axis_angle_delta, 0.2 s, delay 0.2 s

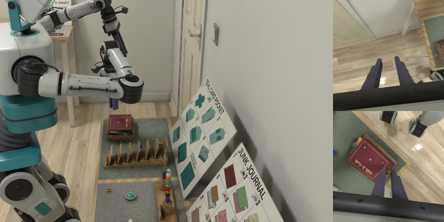R 381 -19 98, 0 0 -100, -24 97 0, 15. L 527 238 229, 31 -14 -94, -42 -91 0, 36. Base. Camera -60 -1413 865, 39 79 -48, 90 -43 2

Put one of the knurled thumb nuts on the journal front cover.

right position: 0.0 0.0 -2.5; rotation: 0.29 0.06 -0.96 0.2; gripper: 0.0
left position: 0.0 0.0 0.0
base: 0.0 0.0 0.0
